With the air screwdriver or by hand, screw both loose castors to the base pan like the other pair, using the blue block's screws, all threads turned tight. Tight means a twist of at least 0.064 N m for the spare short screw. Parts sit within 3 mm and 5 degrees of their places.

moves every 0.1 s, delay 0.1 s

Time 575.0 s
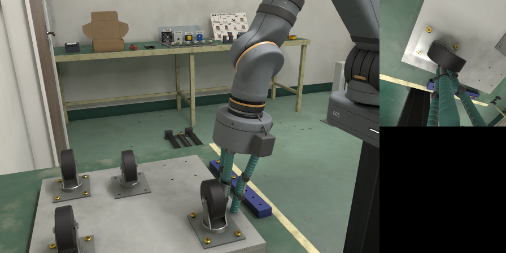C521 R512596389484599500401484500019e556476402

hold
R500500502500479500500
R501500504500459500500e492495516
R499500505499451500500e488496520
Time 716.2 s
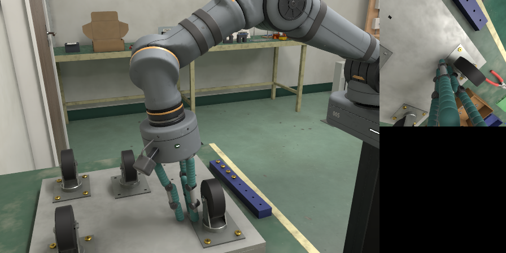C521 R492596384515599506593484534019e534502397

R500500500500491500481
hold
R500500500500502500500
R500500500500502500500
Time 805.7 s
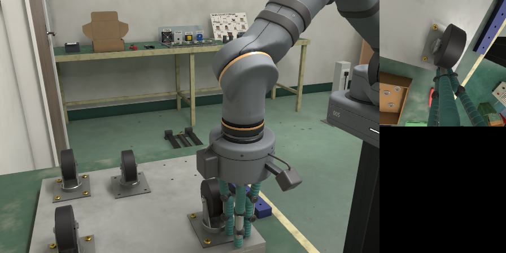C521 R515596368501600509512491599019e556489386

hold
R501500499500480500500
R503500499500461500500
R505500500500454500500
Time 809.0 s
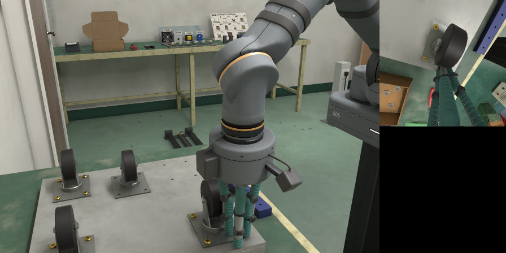C521 R515596368501600510512490599019e556489386

R504500500500452500500
R505500500500443500500e510491501
R505500502500443499500e509491504
R504500503500444499500
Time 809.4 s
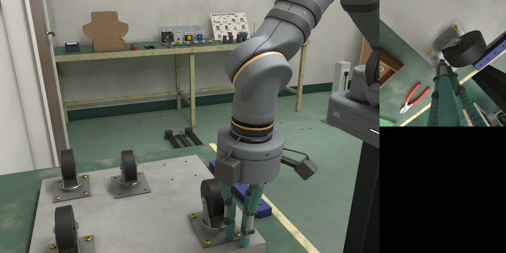C521 R516596368495600509456490589019e559486386

R503500504500444500500
R502500504500443500500
R501500505500443499500
R499500505500444499500
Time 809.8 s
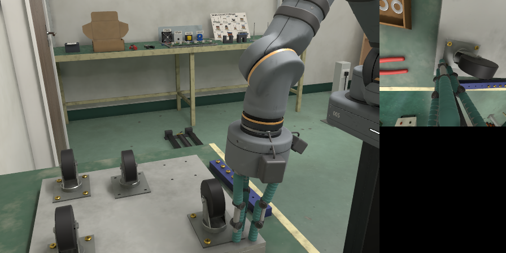C521 R517596370490599502404490525019e560481390

R498500505500447500500
R498500503500467500500
R500500500500490499481
R500500499
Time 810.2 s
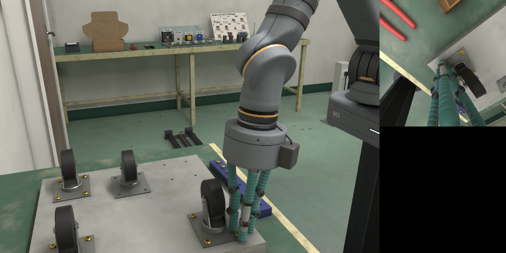C521 R517596372491599496411490456019e557478394

R500500500500502500500
R500500500500503500500
R500500500500507500500
R501500498500525500500
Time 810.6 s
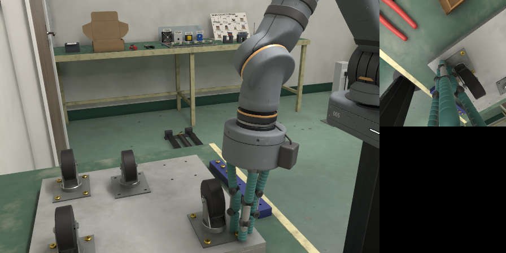C521 R517596371491600496410491457015e557479394

R501500497500545500500
R500500496500554500500
R499500496499556500500
R498500496499556501500
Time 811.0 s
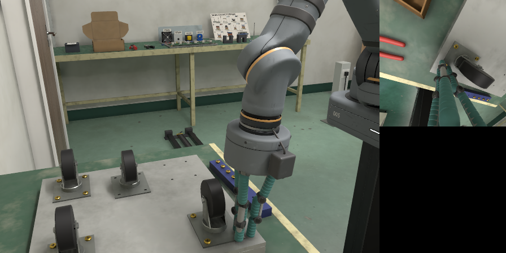C521 R517596370491600502401491512014e559481390

R498500496500556501500e502511490
R497500497499556501500e499513492
R496500498499556501500
R496500498500556501500
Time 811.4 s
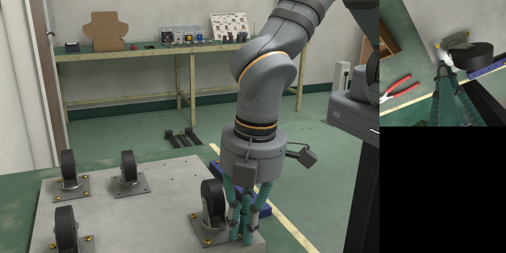C521 R516596369495600508435490576014e559485386

R496500499501552501500
R497500499501533500500
R499500500500512500510
R499500500500502500505
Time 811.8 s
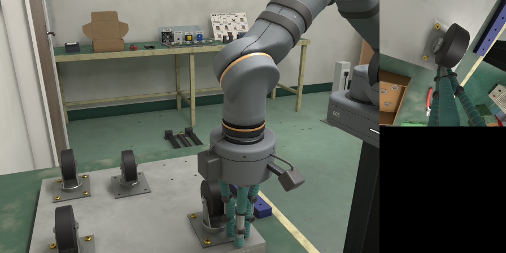C521 R515596368501599510510490599014e556489385

R500500500500500500500
hold
hold
R500500500
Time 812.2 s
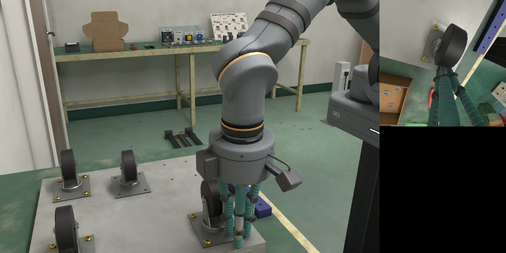C521 R515596368501600510512490599020e556489385

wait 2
R502500499500476500500
R504500499500452500500
R505500500500444500500
R505500502500443500500
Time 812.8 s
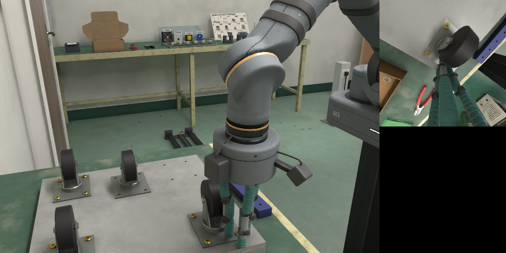C521 R515596368498600509476490597020e558487385

R504500503500443500500
R503500504500444499500
R502500505500444499500
R500500506500443499500e498492512
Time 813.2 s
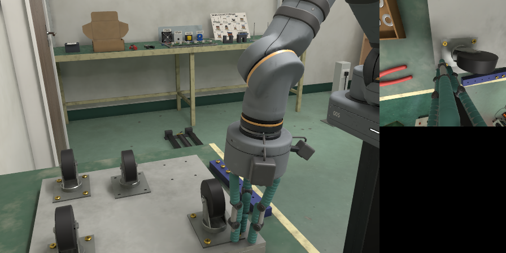C521 R517596369491600504411490545020e560482388

R499500505500443500500
R499500504500448500500
R499500503500468499500
R499500501500489499480
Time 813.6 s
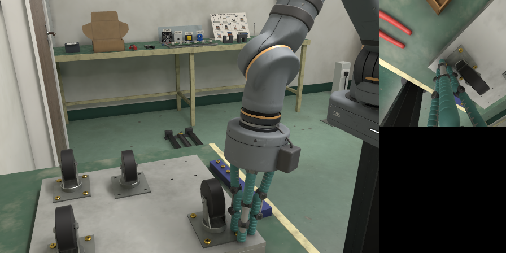C521 R517596371490599497407490465020e558479393

R500500499500499500500
R501500499500502500500
R500500500500503500500
R500500500500506500500
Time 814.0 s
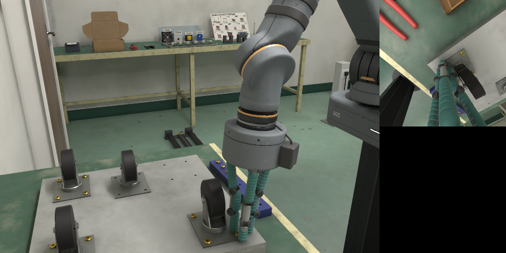C521 R517596371491600496411490456015e557479394

R501500498500525500500
R501500497500545500500
R501500496500554500500
R500500496499556500500
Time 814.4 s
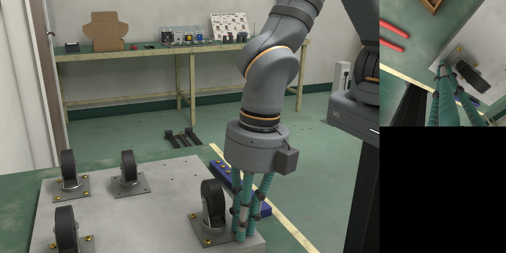C521 R517596371490600499402490481014e559480392

R499500496499557500500
R498500496499556500500
R497500497499556501500
R496500497499556501500
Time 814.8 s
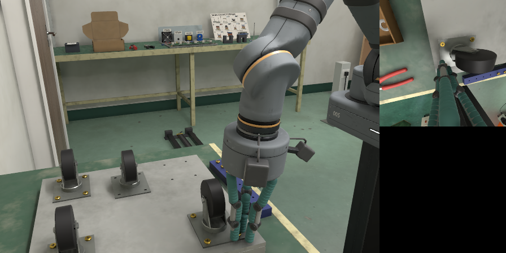C521 R517596369494600507428490568014e559484387

R496500498500556501500e496513496
R495500500500552501500
R497500501500532501500
R499500502500512501510
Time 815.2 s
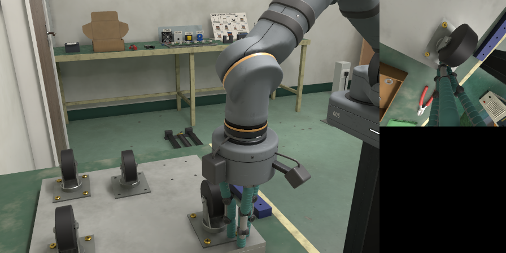C521 R515596368501600510501490600014e556489385

R500500502500502501505
hold
hold
hold
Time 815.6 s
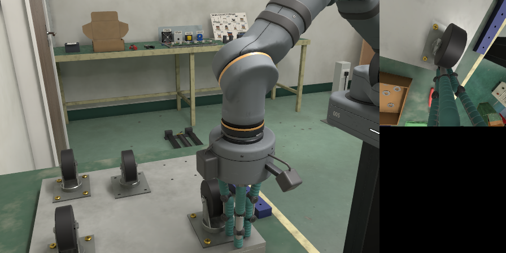C521 R515596368501600510512490599019e556490385

hold
R502500499500476500500
R504500499500452500500
R505500501500444500500
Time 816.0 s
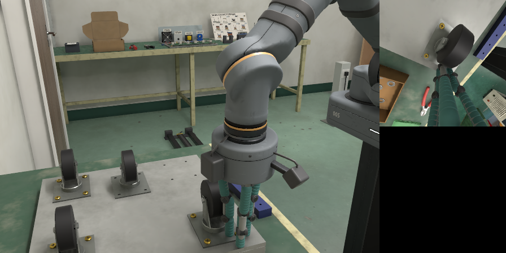C521 R515596368499600509487490599019e557489385

R504500502500443500500
R503500503500444499500
R503500504500444499500
R502500505500443500500
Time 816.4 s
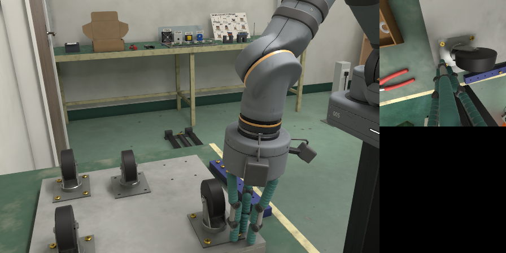C521 R517596369492600505417490555019e560483387

R500500505500443500500
R499500505500444499500
R498500505500448499500
R499500503500467500500e496498506
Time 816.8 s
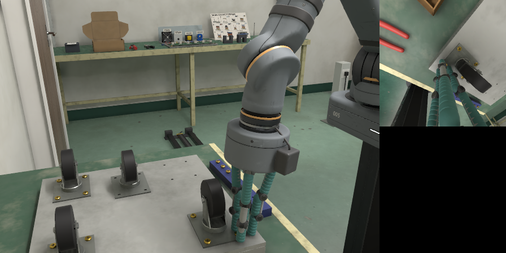C521 R517596371491600498404490473019e558479393

R500500500500489500481
R501500499500500500500
R500500500500502500500
R500500500500503500500
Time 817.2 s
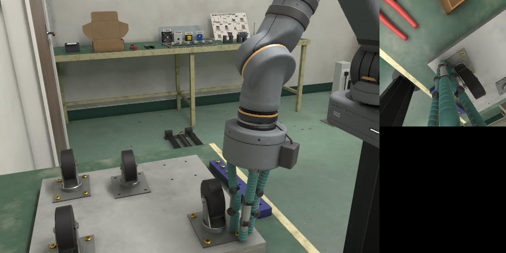C521 R517596371491599496411490456016e557479394

R500500500500507500500
R501500498500525500500
R501500497500545500500
R500500496500554500500
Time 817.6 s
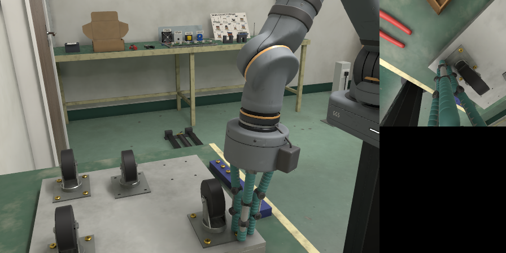C521 R517596371490600499402490482014e558479393

R499500496499555500500
R498500496499556500500
R497500497499556500500
R496500497499556501500
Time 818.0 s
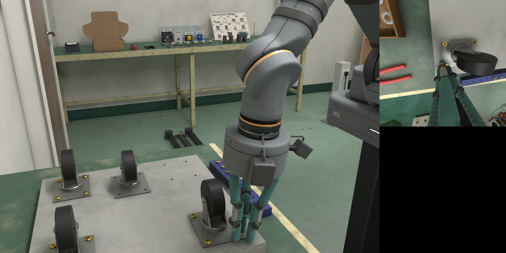C521 R517596369493600507421490561014e560483388

R496500498500556501500
R496500499500556501500
R496500500500552501500e497511499
R497500500500533501500
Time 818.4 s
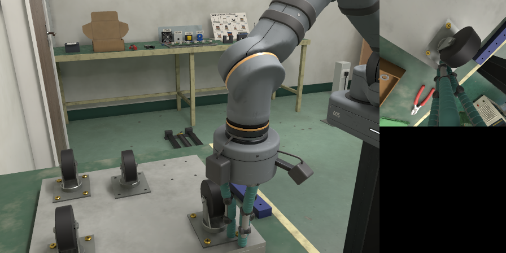C521 R515596368500600510492490599014e557488386

R499500500500512501510
R500500500500502501505
hold
hold
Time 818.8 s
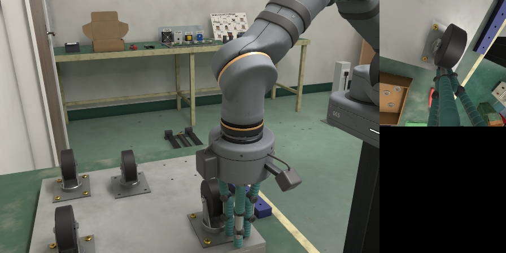C521 R515596368501600509512491599020e556490385

hold
hold
R502500500498478500500
R503500500496457499500
R504500500498450499500
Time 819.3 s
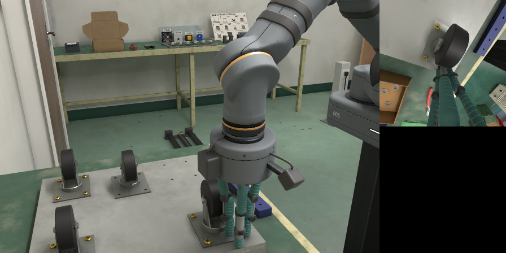C521 R515596368501600509508491599020e557489386

R503500501499450500500
R503500503500450500500
R502500503500453500500
R501500502500472500500
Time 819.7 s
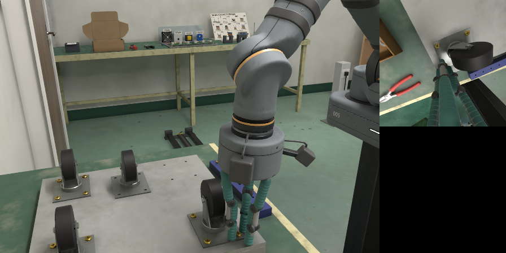C521 R517596369495600504430494571019e559484388

R501500501500491499481
R500500500500500499500
R500500500500502500500
R500500500500502500500
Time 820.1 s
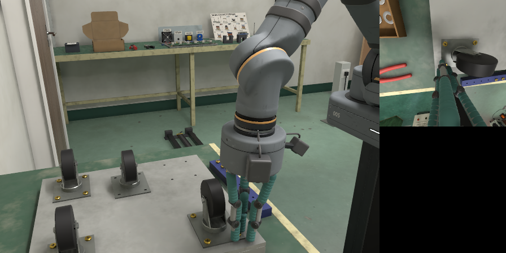C521 R517596369495600503415494552016e558483389

R500500500500502500500
hold
R500500500500503500500
R500500499500510500500
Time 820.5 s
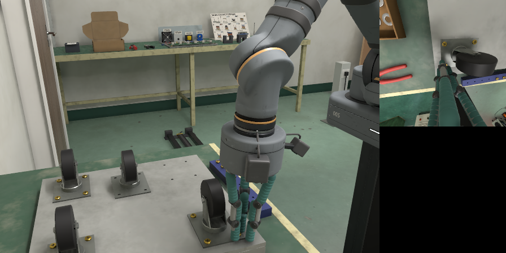C521 R517596369495600503416494554014e558483389

R499500499500516500500
R499500499500520500500
R499500499500521500500
R499500499500521500500
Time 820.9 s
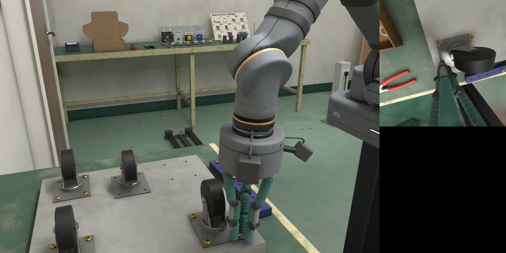C521 R516596369496600504429494570014e558484388

R499500499500521500500
R499500499500516500500
R499500499500510500500
R500500500500507500500
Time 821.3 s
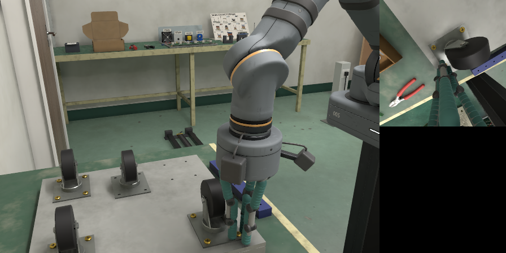C521 R516596369497600505452494587014e558485388

R500500500500506500500
R500500500500505500500
R500500500500504500500
R500500500500504500500
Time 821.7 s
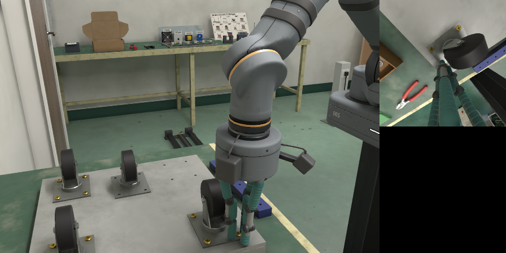C521 R516596369498600506460494591014e557486387

R500500500500503500500
R500500500500502500500
hold
hold
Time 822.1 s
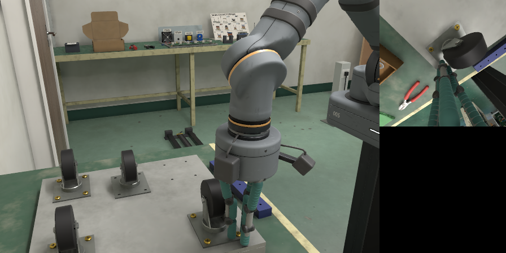C521 R516596368498600506463494593014e557486387

hold
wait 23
R500500500500500500510
R500500500500500500505
hold
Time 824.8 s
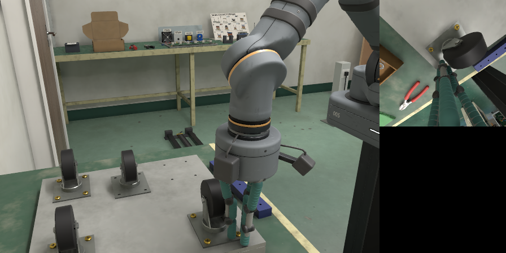C521 R516596368498600506463494593016e557486387

hold
R500499500
R500497500
R500491499
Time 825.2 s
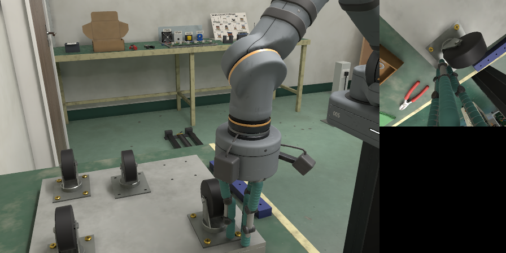C521 R516596368498600506463494593019e557486387

R500479499
R500469499
R500461498
R497458501500498500500
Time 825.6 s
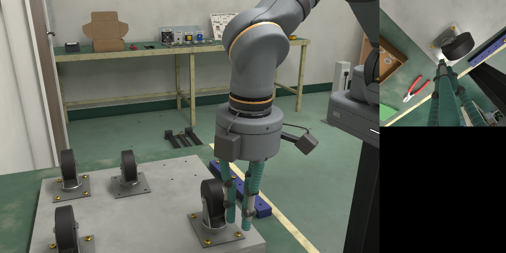C521 R516586368498600506463494593019e560482389

R489458508500494499500
R479464517500490498540
R467474527500485498540
R460484534499481498540e474504520
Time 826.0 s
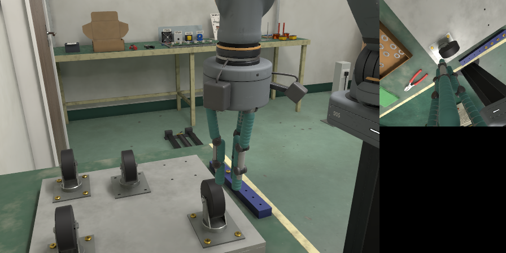C521 R509568373498600505453494588023e561476395

R457493538499479498540
R456499539499479499534
R455501538499479499500
R455500538499479499500
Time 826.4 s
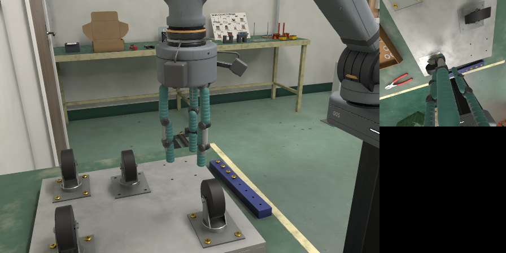C521 R491565389499600503428497569056e548479405

R456500538499479499500
R457503538499480500500
R457509537498480500500
R460512534498481500500
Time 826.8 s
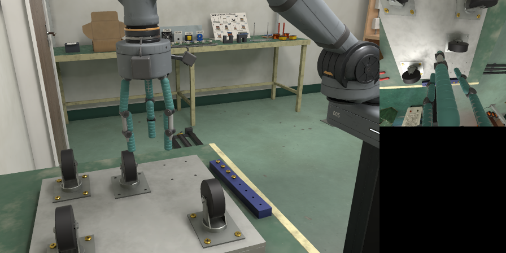C521 R472566406500600502410499544068e531486416

R468511528499485500500
R478507518499489501500
R489504508499494501500
R495502503
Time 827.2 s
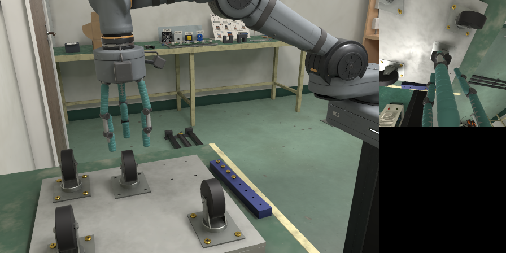C521 R460570417500600500403500524068e518498426

R498502500
hold
hold
hold
hold
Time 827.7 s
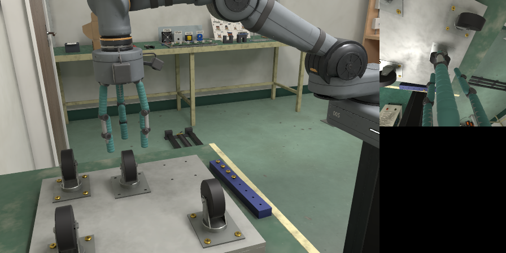C521 R459571417500600500403500524068e517499427

R499502501500499500500
R498506502500498500500
R498515502
R499524502500499500500
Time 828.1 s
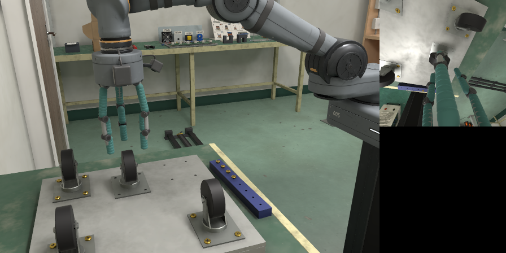C521 R458573418500600500402500522068e517499427

R500531500
R500534500
R499533500
R500529500
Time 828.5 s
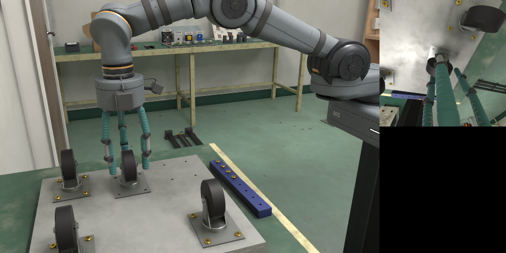C521 R458587418500600500402501522068e516502426

R500521500
R500513500
R500507500
R500504500
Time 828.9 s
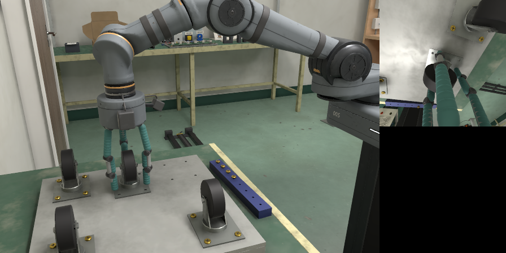C521 R458595418500600500402500522068e515506426

R500503500
hold
R500501500
hold
R500501500500500500467
hold
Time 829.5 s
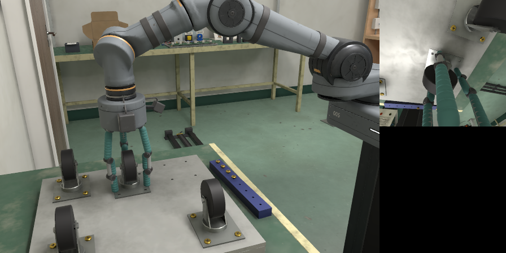C521 R458596418500600500402500522068e515506425

hold
hold
hold
hold
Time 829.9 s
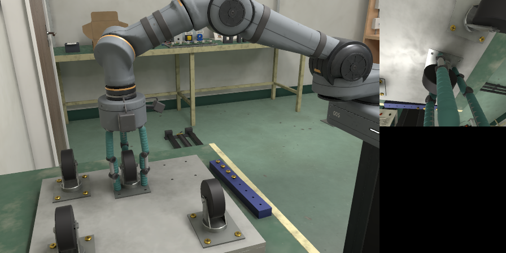C521 R458596418500600500402500522051e515506425

hold
hold
hold
hold
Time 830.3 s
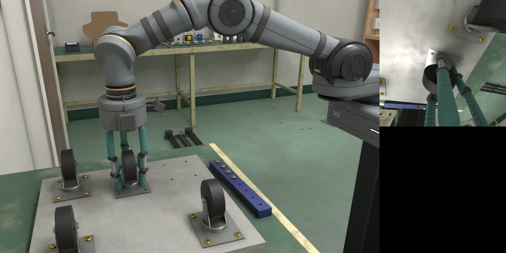C521 R458596418500600500402500522046e515506425

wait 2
R500500499
R500496499e501502497
R500490500500501500500
R501485501500504500500
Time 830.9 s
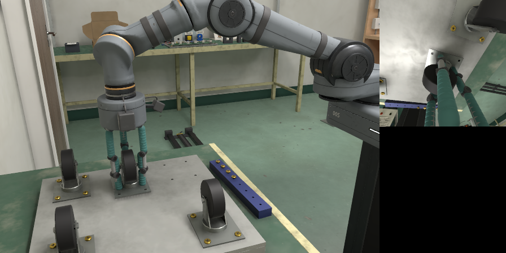C521 R458595418500600500402500522046e515506425

R505487504500513500500
R508491506500523500500
R513496506501534500500
R515498507501541500500
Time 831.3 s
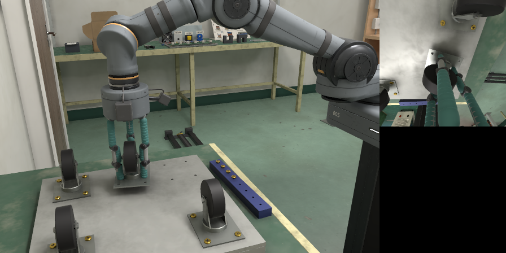C521 R461591420500600500411500546046e517502425

R516499509500544500500
R517499510500545499500
R517499510500546499500
R517499509500546500500
